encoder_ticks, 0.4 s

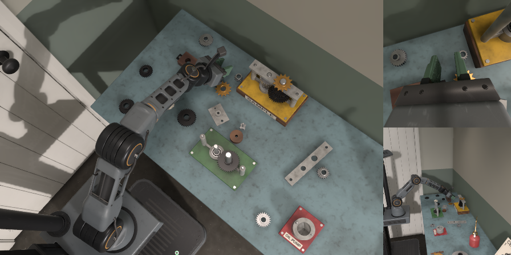R joints -10 40 84 -70 18 -104, 724 58 71, 77 -16 -62, -14 -99 8, 32. Torso joints 429. Base. Camera 286 -322 1251, 16 26 -95, 65 -76 -10
1939,2502,3005,1256,2251,870,32,429,0,0,2048

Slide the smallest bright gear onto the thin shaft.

1897,2541,2935,1270,2465,956,32,429,0,0,2048
